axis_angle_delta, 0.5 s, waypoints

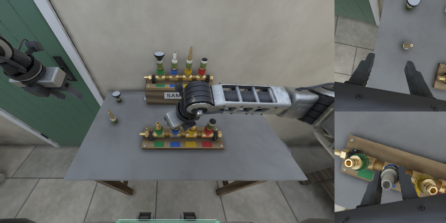R 379 -35 118, 30 17 -94, 50 -87 0, 28. L 425 340 222, 34 0 -94, 0 -100 0, 54. Base. Head 0 49. Camera 118 0 494, 66 0 -75, 0 -100 0

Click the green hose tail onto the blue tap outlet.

right position: 0.0 0.0 0.3; rotation: 0.22 0.78 0.59 0.7; gripper: 5.4
left position: 0.0 0.0 0.1; rotation: 0.45 0.35 -0.83 0.6; gripper: 4.8
base: 0.0 0.0 0.0
head: -0.1 -0.1
